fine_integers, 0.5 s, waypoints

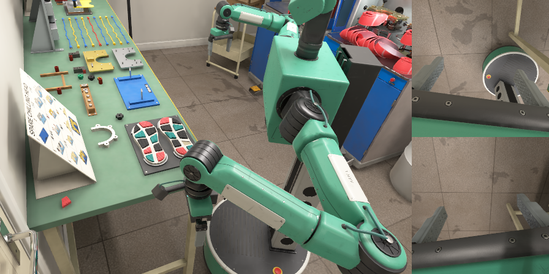R 344 -531 1053, 0 1 -100, 75 66 1, 110. L 345 526 1054, 0 0 -100, 29 -96 0, 110. Base. Camera 336 979 1700, 1 -77 -63, -99 -9 9
34421,-53119,105314,-13020,-28574,-141,10993,34541,52590,105394,-31043,-4673,36,11000,0,0,0

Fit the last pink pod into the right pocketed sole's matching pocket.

34443,-53091,105319,-13019,-28571,-137,10993,36649,51909,105352,-30296,-8518,-83,4091,1,4,-1
